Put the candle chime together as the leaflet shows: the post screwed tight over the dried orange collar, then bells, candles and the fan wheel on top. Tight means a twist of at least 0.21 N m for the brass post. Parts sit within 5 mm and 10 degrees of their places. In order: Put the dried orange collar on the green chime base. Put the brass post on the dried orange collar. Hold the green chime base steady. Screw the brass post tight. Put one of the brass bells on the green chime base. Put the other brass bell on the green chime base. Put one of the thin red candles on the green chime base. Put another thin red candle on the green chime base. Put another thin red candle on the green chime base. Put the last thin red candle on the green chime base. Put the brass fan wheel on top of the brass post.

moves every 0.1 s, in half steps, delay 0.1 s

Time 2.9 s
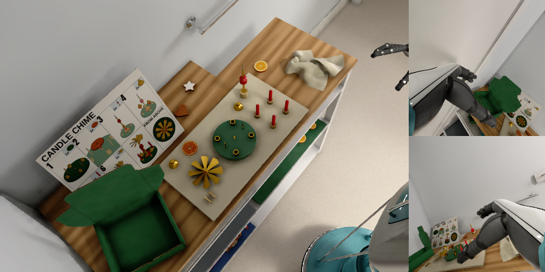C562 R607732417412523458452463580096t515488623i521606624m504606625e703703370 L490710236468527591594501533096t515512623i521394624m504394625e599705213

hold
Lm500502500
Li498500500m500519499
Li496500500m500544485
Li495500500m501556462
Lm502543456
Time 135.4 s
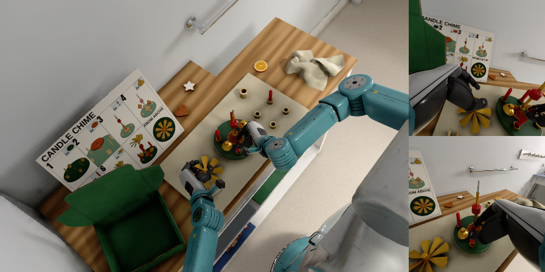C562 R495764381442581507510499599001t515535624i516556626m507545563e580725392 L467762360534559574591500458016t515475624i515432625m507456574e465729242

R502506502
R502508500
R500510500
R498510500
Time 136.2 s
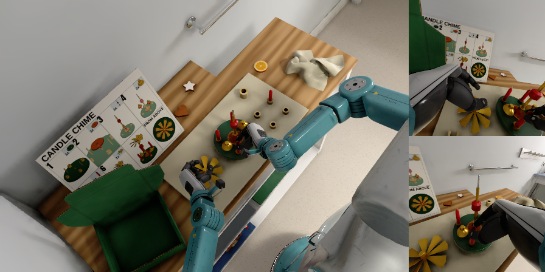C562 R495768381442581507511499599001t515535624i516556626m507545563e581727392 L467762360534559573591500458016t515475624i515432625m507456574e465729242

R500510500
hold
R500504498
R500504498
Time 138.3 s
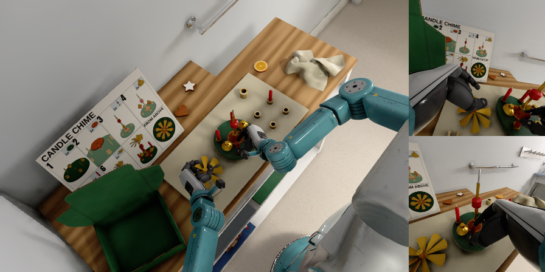C562 R495770381442581507510499599013t515527624i515567625m507543573e581728391 L467762360534559574591500458016t515475624i515432625m507456574e465729242

R514482501e509488511
R524476506500500502500e519486519
R543476519500498506500e544488531
R564486536501496510500e579490541
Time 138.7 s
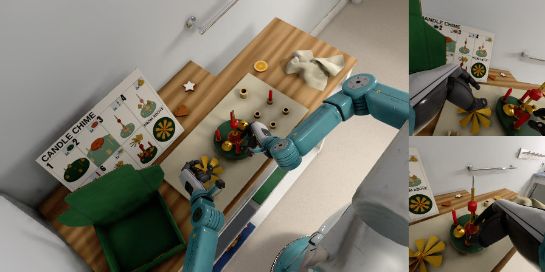C562 R501766382440580506510499600014t515526624i515567625m506543574e586726395 L467762360534559574591500458016t515475624i515432625m507456574e465729242

R581494553501494512500e611486545
R594500562499492514500e631478542
R592502566499492514500e636472534
R580502567499492514500e627466520
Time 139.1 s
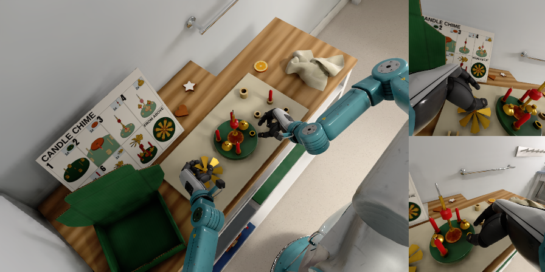C562 R516765393433574504506500600014t515526624i515567625m506543574e604723402 L467762360534559573591500458016t515475624i515432625m507456574e465729242

R562502570501494512500e607464509
R545504573501496510500e580466503
R531506578500496508500e558468500
R523506579
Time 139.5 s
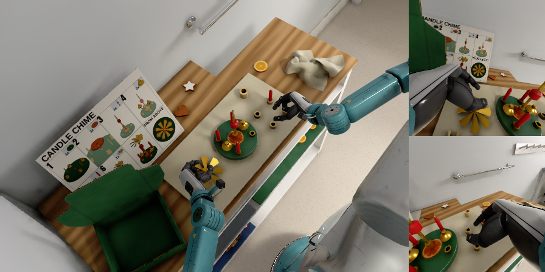C562 R528765408427569501501500600014t515526624i515567625m506543574e627716405 L467762360534559574591500458016t515475624i515432625m507456574e465729242

R519504579500498504500
R519504579500498506500
R519504573500498506500
R516504561500498504500
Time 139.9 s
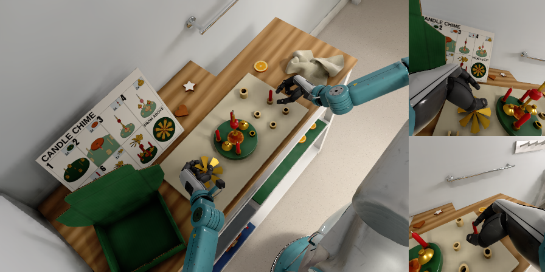C562 R532766424425566499499500600014t515526624i515567625m506543574e635711405 L467762360534559574591500458016t515475624i515432625m507456574e465729242

R511502547500498504500
R506502532
R505502518
hold
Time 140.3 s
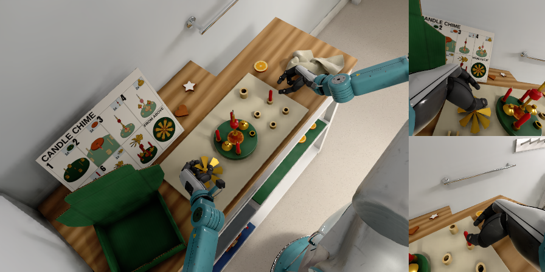C562 R534767434423564498498500600014t515526624i515567625m506543574e638710405 L467762360534559573591500458016t515475624i515432625m507456574e465729242

hold
hold
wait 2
R496502498
R492506499
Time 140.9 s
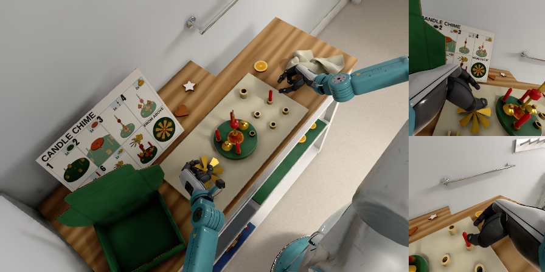C562 R534767434423564498498500600014t515526624i515567625m506543574e638710405 L467762360534559574591500458016t515475624i515432625m507456574e465729242

R488512499
R482518499
R480522499e474512504
R480524499
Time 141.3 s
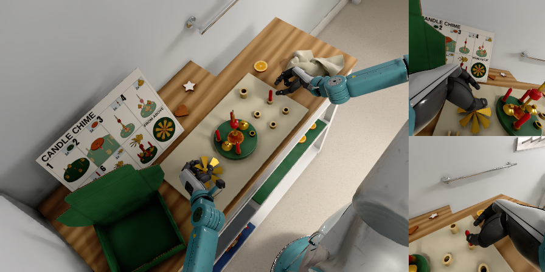C562 R531770433423564498498500600014t515526624i515567625m506543574e635712405 L467762360534559573591500458016t515475624i515432625m507456574e465729242

R480520499
R482520499t500503500i500498500
R486516501t500505500i500496500
R490510501
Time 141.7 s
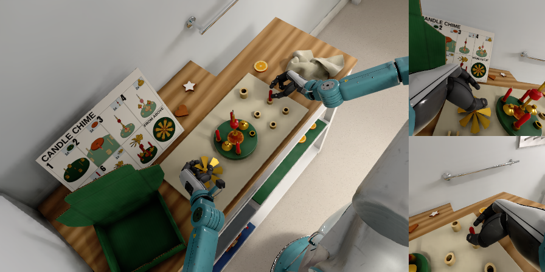C562 R527774433423564498498500600011t515529624i515566625m506543574e630715405 L467762360534559573591500458016t515475624i515432625m507456574e465729242

R496504500t500504500i500496500
Rt500504500i500496500
Rt500504500i500496500
Rt500504500i501495500
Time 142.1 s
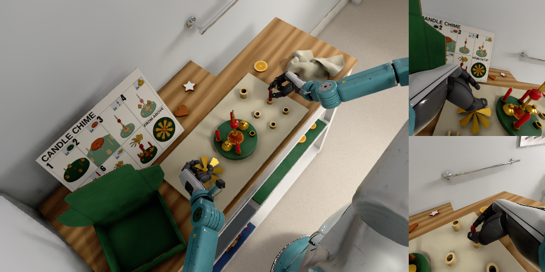C562 R526775433423564498498500600005t515533624i516561625m506543574e629716405 L467762360534559574591500458016t515475624i515432625m507456574e465729242

Rt500504500i501495500
Rt500501500i500498500
Rt500504499i500497499
Rt501508497i501493497m500500497
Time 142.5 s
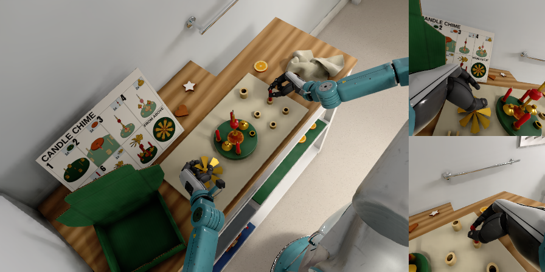C562 R526775433423564498498500600002t515535625i516559626m506543574e629716405 L467762360534559574591500458016t515475624i515432625m507456574e465729242

Rt501511496i502490496
hold
Ri501490497m501500497
Rm501500497
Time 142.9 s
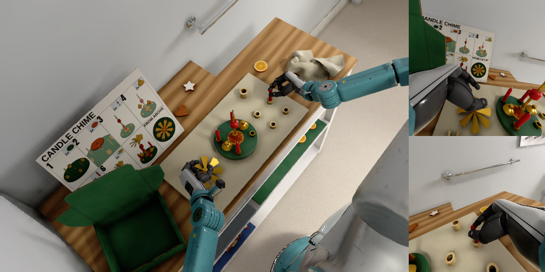C562 R526775433423564498498500600000t516536624i517558625m506544571e629716405 L467762360534559574591500458016t515475624i515432625m507456574e465729242

Rm500500497
R500494500m500500497
R500484500
R498468496m500500497
